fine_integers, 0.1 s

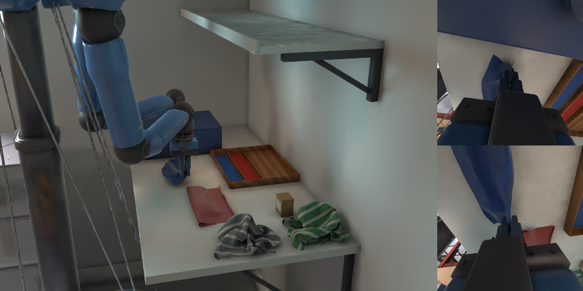R 340 93 48, 0 0 -100, 100 -8 0, 10. L 356 283 49, 0 0 -100, 100 -8 0, 7. Base. Camera 14 -1373 709, 28 89 -35, 95 -30 -1
34040,9299,4799,23052,21320,-13,981,35557,28273,4878,-23093,-21264,-20,703,0,0,0

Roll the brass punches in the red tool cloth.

34376,9248,3538,23041,21307,16,525,35921,28121,3538,-23104,-21279,-58,800,11,8,2
